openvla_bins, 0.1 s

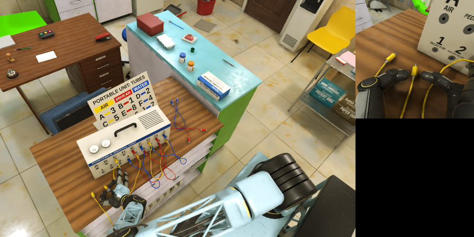R -390 386 1273, -71 -12 69, 52 -75 41, 25, tips 0 -25 158, 30 124 157, 0 23 160, -30 124 157. Base. Camera 1303, 9 -59 -80

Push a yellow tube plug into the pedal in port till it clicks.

128 130 131 128 128 128 42 128 128 128 128 128 129 128 128 128 128 128 128 128 128 128
